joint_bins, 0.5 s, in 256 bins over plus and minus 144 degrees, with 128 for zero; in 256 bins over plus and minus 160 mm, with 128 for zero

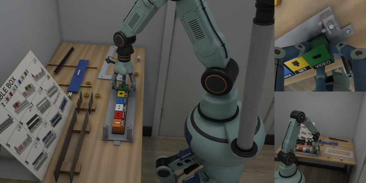R joints 27 19 120 12 33 113, 342 -177 847, 0 4 -100, -87 -50 -2, 41, tips 0 -29 146, 20 13 145, -28 17 147. Torso joints 215. Base. Camera 281 896 1620, -1 -80 -59, -100 -3 6

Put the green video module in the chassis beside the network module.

128 128 128 128 128 128 1 129 119 133 134 130 130 119 139 137 128 128 128 128
